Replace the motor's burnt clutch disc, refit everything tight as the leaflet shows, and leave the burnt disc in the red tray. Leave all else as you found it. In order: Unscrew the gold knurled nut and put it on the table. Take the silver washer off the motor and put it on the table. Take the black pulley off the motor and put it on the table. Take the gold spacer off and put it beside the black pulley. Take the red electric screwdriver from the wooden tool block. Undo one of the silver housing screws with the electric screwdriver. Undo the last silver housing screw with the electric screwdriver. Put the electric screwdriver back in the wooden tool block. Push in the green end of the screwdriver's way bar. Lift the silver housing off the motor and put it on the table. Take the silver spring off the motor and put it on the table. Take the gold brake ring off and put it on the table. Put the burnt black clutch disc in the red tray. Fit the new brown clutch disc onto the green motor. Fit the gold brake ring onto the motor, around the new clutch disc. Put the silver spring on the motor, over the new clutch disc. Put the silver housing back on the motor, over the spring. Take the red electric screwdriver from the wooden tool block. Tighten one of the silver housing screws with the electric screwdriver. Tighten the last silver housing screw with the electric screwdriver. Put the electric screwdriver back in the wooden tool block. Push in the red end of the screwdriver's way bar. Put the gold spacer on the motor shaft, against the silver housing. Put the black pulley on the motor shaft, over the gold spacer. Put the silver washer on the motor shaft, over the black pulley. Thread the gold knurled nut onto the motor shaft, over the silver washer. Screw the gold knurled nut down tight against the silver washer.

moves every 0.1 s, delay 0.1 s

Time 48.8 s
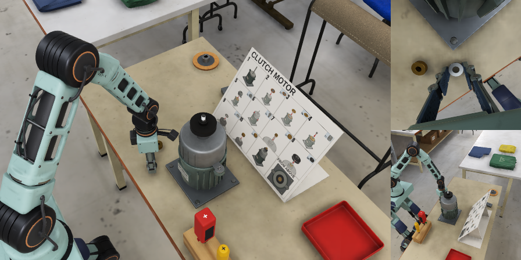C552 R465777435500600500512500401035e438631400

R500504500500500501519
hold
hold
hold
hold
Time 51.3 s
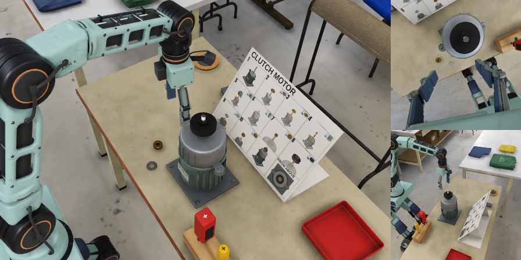C552 R492700430499600500538500408094e428612370

R539505492500489499500
R527512495500490499500
R514515497500493499500
R505517499
R500521500
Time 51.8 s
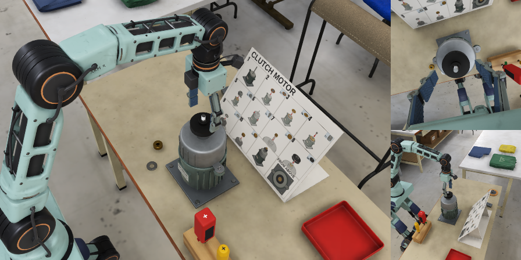C552 R507704426499600500553500415094e438616374

R500522500500500500500
R500516500
R500508500
hold
hold
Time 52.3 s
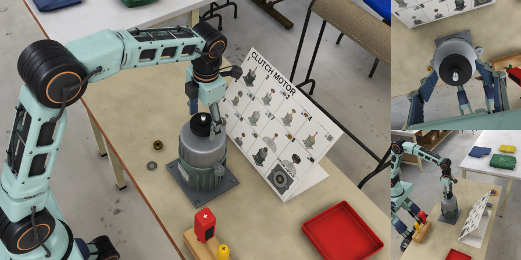C552 R507712426499600500553500415094e439618376

R500500500500500500468
hold
hold
hold
hold
